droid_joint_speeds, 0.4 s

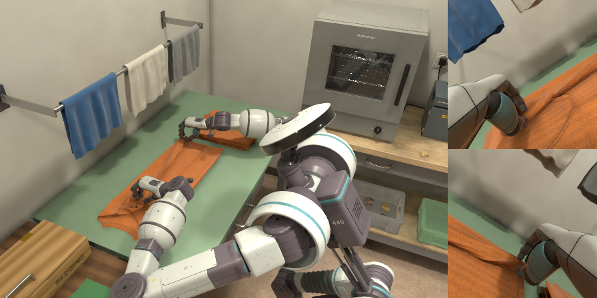R joints 76 67 -42 105 -147 40 -135, 857 -424 839, 47 2 -88, 88 4 47, 14, tips 22 41 153, 30 75 155, 5 77 154. L joints 100 42 -76 125 8 -86 79, 759 61 840, 47 1 -88, -88 -2 -47, 11, tips 21 -43 152, 30 -74 154, 5 -74 154. Torso joints 286. Base. Camera -88 980 1938, 37 -73 -57, -89 -46 1

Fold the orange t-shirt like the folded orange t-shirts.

[0.25, -0.05, -0.11, -0.09, 0.40, 0.28, -0.29, 0.69, 0.000, -0.001, -0.001, 0.000, 0.004, -0.002, 0.000, 0.011, 0.001, 0.08, -0.04, 0.11, -0.09, 0.40, -0.07, -0.12, 0.69, 0.000, 0.003, 0.000, 0.000, -0.010, 0.000, 0.001, -0.011, 0.001, 0.000, 0.000, 0.000, 0.000]
